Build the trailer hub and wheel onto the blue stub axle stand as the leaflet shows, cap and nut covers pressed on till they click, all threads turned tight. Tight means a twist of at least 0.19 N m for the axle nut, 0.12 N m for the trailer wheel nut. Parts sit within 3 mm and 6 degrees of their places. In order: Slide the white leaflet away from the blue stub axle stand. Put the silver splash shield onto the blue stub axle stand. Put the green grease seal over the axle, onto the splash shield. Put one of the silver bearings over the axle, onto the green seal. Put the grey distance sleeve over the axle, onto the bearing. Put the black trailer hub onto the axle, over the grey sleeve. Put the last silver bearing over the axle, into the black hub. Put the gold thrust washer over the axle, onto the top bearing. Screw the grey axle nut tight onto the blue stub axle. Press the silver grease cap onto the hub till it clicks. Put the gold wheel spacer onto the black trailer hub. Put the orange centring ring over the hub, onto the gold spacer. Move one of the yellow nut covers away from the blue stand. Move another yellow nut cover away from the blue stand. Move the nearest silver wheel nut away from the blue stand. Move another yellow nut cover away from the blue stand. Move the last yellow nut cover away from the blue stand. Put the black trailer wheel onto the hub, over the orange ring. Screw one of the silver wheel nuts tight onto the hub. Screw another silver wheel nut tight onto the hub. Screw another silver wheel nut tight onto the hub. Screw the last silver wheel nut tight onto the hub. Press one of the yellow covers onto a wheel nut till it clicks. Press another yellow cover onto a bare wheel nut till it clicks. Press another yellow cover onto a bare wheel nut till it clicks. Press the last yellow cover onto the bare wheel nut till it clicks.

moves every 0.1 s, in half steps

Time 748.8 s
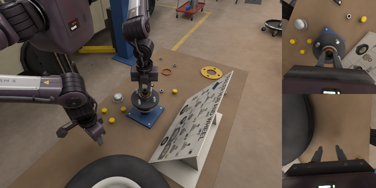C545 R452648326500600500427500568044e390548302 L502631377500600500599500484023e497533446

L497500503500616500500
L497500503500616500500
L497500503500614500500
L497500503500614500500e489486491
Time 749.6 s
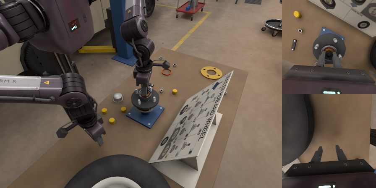C545 R452648326500600500427500568044e390548302 L502631377500600500467500406023e494525444

L496500505500616500500e498504495
L496500505500614500500e496500494
L496500505500614500500e498504495
L496500505502616501500e500508496
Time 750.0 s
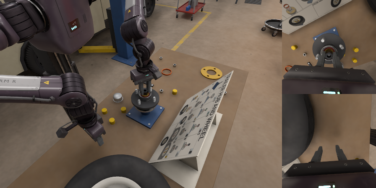C545 R452648326500600500427500568044e389548302 L502631377500600500406500465023e493525444

L496500505502614501500e500508496
L498500505500614500500e500506496
L498500505500614500500e498504495
L498500505500616500500e499508493
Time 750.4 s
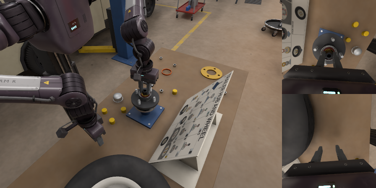C545 R452648326500600500427500568044e390548302 L502631377500600500413500549023e494525444

L498500505500616500500e500508496
L498498505500614500500e495502491
L498498505500614500500
L498498505501606498511
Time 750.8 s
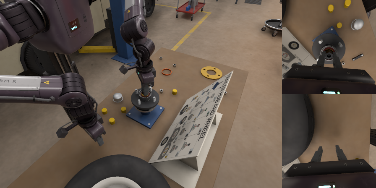C545 R452648326500600500427500568044e390548302 L502631377500600500481500598023e492523443

L498498504501566498500
hold
L498498504500504500500
hold
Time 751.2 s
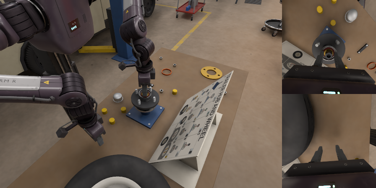C545 R452648326500600500427500568044e390548302 L502631377500600500501500600034e491521442

hold
L499498502500490500500
L499498502500450500500
L499498502500408500500
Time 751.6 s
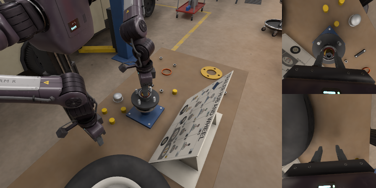C545 R452648326500600500427500568044e390548302 L502631377500600500475500597034e491522443

L498500504500390500500
L500500504500386500500
L498498504500384500500
L498498504500384500500
